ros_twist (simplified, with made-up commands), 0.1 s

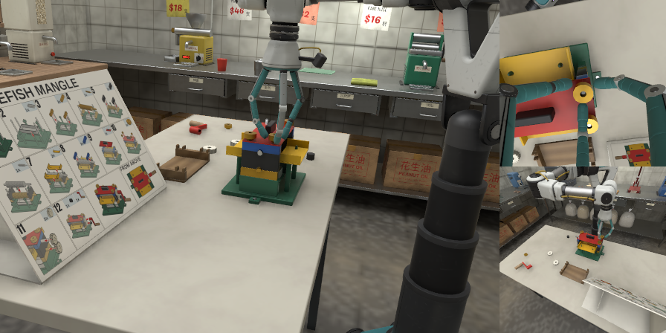R 445 -108 154, 0 0 -100, 96 27 0, 34, tips 0 -23 200, 21 12 199, -20 12 199. Base. Camera 823 756 413, -33 -88 -34, -94 33 6

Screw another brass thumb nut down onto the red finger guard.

twist: {linear: {x: -0.006, y: 0.005, z: 0.001}, angular: {x: 0.01, y: 0.00, z: 1.81}}
gripper: {position: 0.034}
thumb: {thumb_x: 0.000, thumb_y: 0.000, thumb_z: 0.000}
index: {index_x: 0.000, index_y: 0.000, index_z: 0.000}
middle: {middle_x: 0.000, middle_y: 0.000, middle_z: 0.000}
cmd_vel: {linear: {x: 0.000, y: 0.000}, angular: {z: 0.00}}
